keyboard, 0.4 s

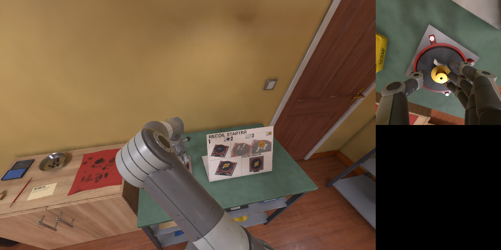R -70 754 523, 0 100 0, 53 0 -85, 47, tips 0 -36 176, 30 34 178, 0 34 178, -30 34 178. Base. Camera 851, 0 66 75, 100 0 0

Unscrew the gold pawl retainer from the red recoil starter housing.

> f4 x8 thumb 0 7 -1 index 0 -6 0 middle 0 -6 0 ring 0 -6 0
